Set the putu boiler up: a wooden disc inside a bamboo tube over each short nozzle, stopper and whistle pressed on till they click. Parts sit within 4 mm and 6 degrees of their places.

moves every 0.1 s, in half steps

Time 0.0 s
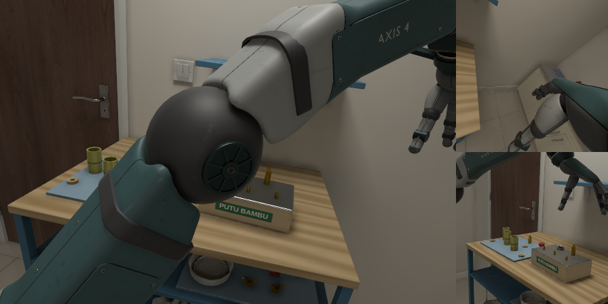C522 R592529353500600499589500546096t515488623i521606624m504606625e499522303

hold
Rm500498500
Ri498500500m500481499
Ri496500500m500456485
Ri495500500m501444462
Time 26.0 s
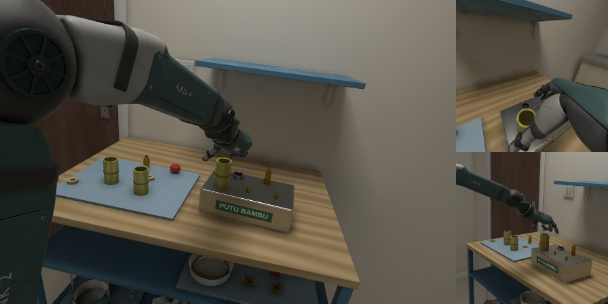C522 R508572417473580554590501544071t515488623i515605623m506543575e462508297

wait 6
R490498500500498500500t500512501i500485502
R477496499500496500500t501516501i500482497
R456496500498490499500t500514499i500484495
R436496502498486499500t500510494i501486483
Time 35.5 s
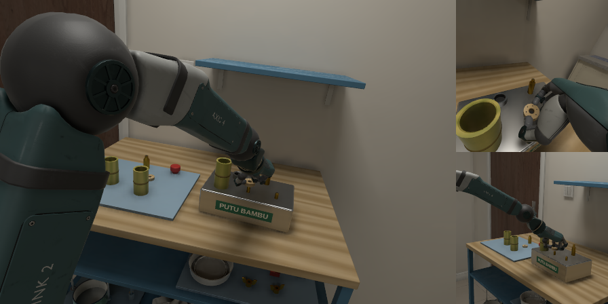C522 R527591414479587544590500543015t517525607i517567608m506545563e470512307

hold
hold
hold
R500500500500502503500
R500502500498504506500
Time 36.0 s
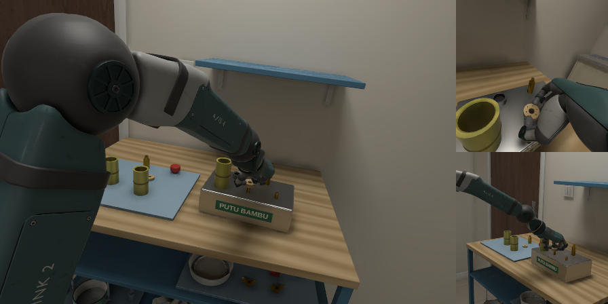C522 R527591414478587544591501542015t517525607i517567608m506545563e471512307

R500506500498504506500
R500508500
R498510499
R498512499
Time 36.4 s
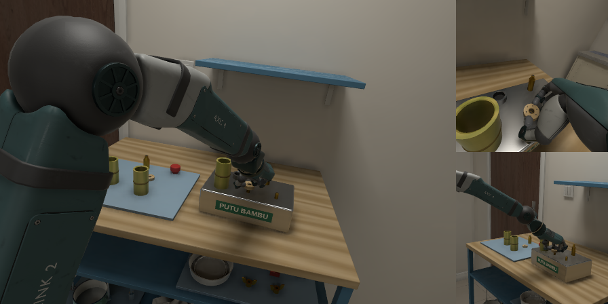C522 R527593414477587543591504541015t517525607i517567608m506545563e471512308

R500512500
R502510501
R500510500
R500512500
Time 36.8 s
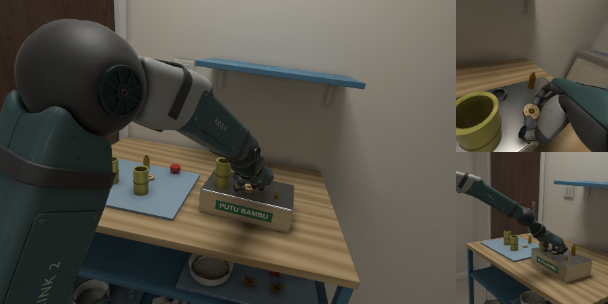C522 R527595414477587543591503541015t517525607i517567608m506545563e472512309

R500512500
hold
hold
Rt500506498
Rt500503499i501496499
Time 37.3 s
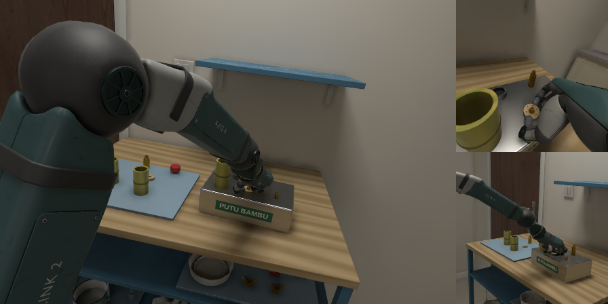C522 R527596414477587543591504541015t517525607i517567608m506545563e472513309

Rt500499500i500501500
Rt500497500i500502500
Rt499495500i499505500
hold
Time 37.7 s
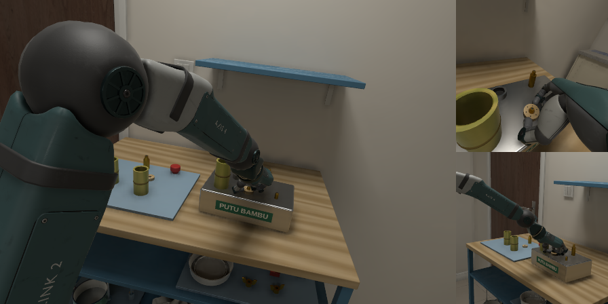C522 R527596414477587543591504541021t517522607i517570608m506545563e472513309

Ri499504500m500499502
Rm500499506
Rm500498507
R500496500m500499507
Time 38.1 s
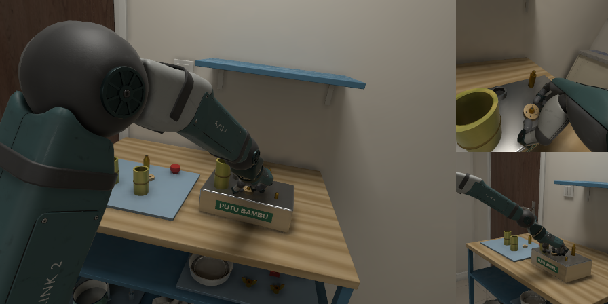C522 R527596414477587543591504541023t516520607i516573608m506543568e472513309

R500488500m500500505
R500470500m500501504
R498454499
R500436500
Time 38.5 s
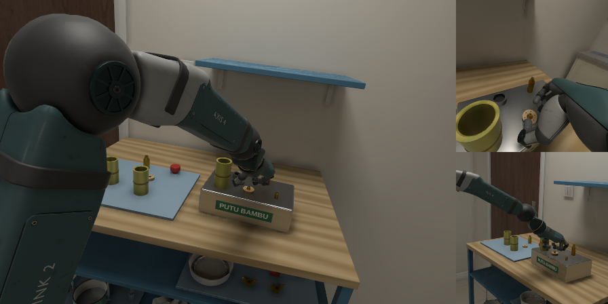C522 R527589414477587543591503541023t516520607i516573608m506543574e471512307

R500424500
R500426500
R500438500
R500454500
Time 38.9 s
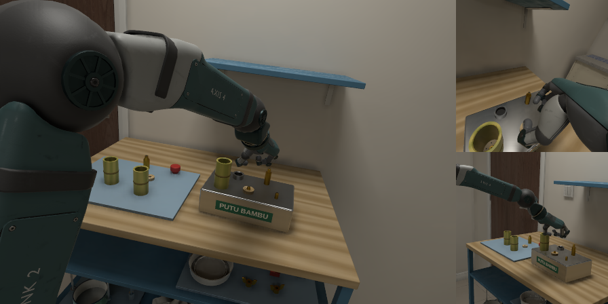C522 R527576414477587543591504541023t516520607i516573608m506544574e468510303

R500470500
R500484500
hold
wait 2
Rt501500501i500501502m500500501
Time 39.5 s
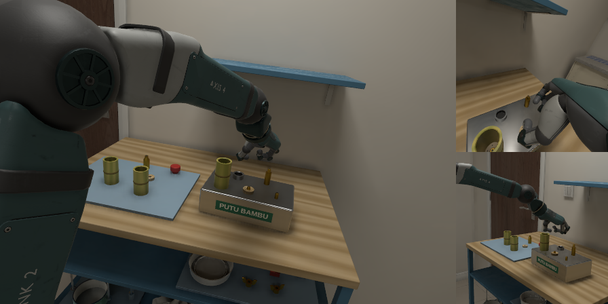C522 R527571414477587543591503541023t516520607i516573608m506544574e468510303

Rt501495509i500508511m499501514
Rt503483516i503521517m498514535
Rt500473515i503528513m499545547
Rt499474508i505523505m501555536
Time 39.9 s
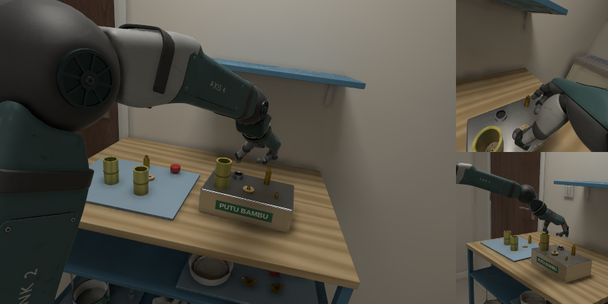C522 R527571414477587543591503541069t518500624i519600625m504568618e468510303

Rt498484501i506511499
Rt498492498m502527502
Rt499497499
Ri501503499
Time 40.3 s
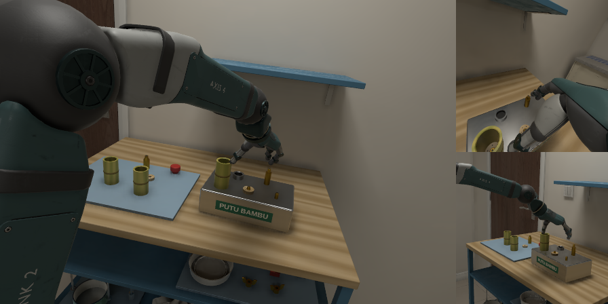C522 R527571414477587543591503541096t516488623i523602626m507605625e468510303

hold
hold
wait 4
R497498500t500502501i500499500m500498500
R490494500t500518501i500488500m500487500
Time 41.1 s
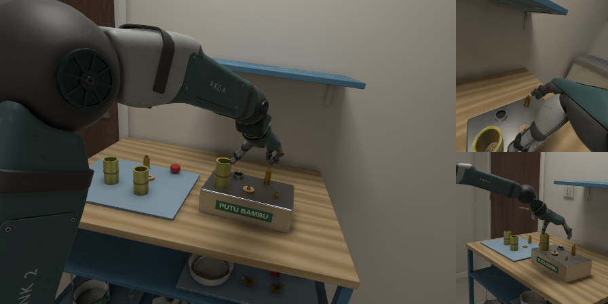C522 R527571414477587543591504541096t516488623i524603625m507606625e468510303

R478488498500498500500t500517501i500489500
R458482497502494501500i500492499m500488500
R437478498503492500500t499510500i500491499m500488500
R415478503504488501500i500495500m500489500
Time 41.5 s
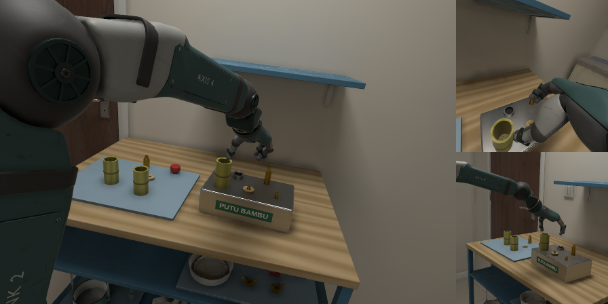C522 R520569414476587543590504543072t516505624i523592625m506592625e464508299

R397484509504484501500i500495500m500495500
R391492514504482501500t500501500i500499500
R388502517506482502500t501505500i500497500m500499500
R388512517507482504500t501500500i500497500m500498500
